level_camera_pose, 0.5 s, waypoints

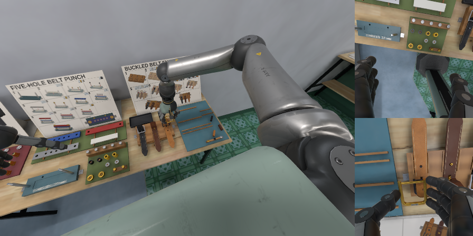R -48 586 422, -1 100 -2, -95 -1 -30, 45, tips 0 -33 145, 23 30 147, 0 30 147, -23 29 147. L -442 361 120, 0 100 0, 93 0 37, 126, tips 0 76 145, 23 -74 147, 0 -74 147, -23 -74 147. Base. Head -22 54. Camera 707, 0 81 59, 100 0 0
R488647356499600498405499470045t500500500i500500500m500500500r500500500 L389590280500600500593500537126t500500500i500500500m500500500r500500500 B500500500 E500500

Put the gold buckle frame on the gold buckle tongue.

R464648354498600499405498470030t500509498i500494499m500496499r500496499 E501500
